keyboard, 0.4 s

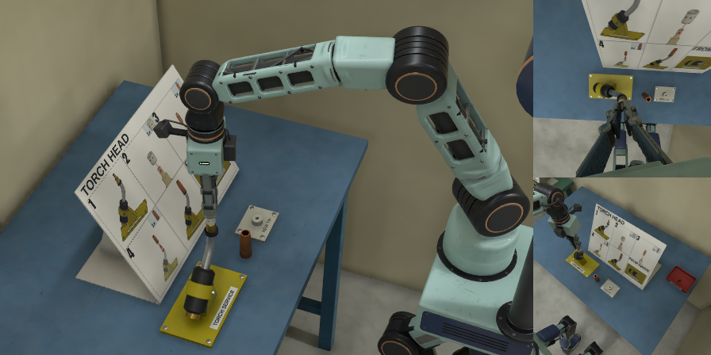R -100 1182 1155, 0 100 0, 4 0 100, 7. Camera 2217, 0 69 72, 100 0 0

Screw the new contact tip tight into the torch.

> s1 z14
